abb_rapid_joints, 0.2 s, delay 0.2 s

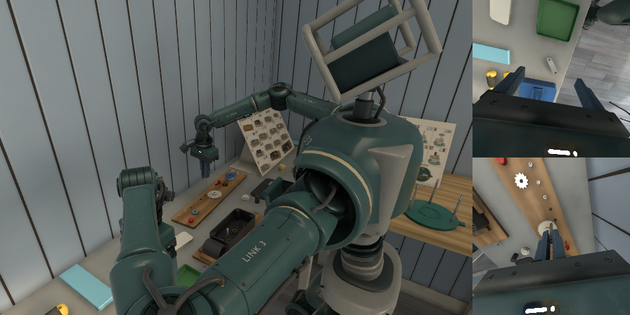R joints 101 16 -120 68 -68 70 -38, 563 -107 969, 0 0 -100, 99 -12 0, 7. L joints 123 88 -121 126 -87 91 -51, 328 366 1028, 0 0 -100, -100 -1 0, 99. Torso joints 445. Base. Camera -48 632 1494, 48 -76 -43, -84 -54 1
T_ROB_R: MoveAbsJ [101.4,15.6,-119.8,67.6,-68.5,70.5,-37.8], vmax, fine, tool0;
T_ROB_R: g_MoveTo 6.6;
T_ROB_L: MoveAbsJ [123.4,87.5,-120.8,126.4,-87.0,91.3,-51.2], vmax, fine, tool0;
T_ROB_L: g_MoveTo 98.6;
Set_torso [445.1];
Set_base [0.0,0.0,0.0];

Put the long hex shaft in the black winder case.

T_ROB_R: MoveAbsJ [109.5,15.8,-121.0,89.4,-68.5,66.3,-10.1], vmax, fine, tool0;
T_ROB_R: g_MoveTo 0.0;
T_ROB_L: MoveAbsJ [123.3,87.6,-120.9,126.4,-87.2,91.1,-51.2], vmax, fine, tool0;
Set_torso [446.3];
